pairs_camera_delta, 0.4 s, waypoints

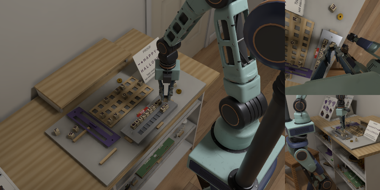R 100 1 1296, 2 65 76, 100 3 -5, 15. Base. Camera 1095, -2 -66 -76

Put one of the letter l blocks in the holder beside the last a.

position x=-23 y=+28 z=-16 rotation rx=+0.4 ry=+21.5 rz=+25.2 grip=-7 | base forward=+0 left=+0 turn_left=+0.0
